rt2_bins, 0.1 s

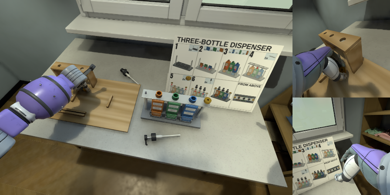R 408 -449 243, 45 45 -78, 71 -70 0, 31, tips 15 15 124, 15 78 125, 6 43 74, -10 40 66. L 585 348 26, 19 -11 -98, -50 -87 0, 20, tips 15 -26 125, 24 -60 126, 7 -64 125, -10 -41 66. Base. Head 3 54. Camera 147 4 573, 58 3 -81, 5 -100 0

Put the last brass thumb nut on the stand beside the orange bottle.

0 128 128 128 128 128 128 175 128 128 128 128 128 128 128 128 128 128 128 128 128 128 128 128 128 128 249 128 123 126 128 131 127 128 131 127 128 128 127 128 128 128 128 128
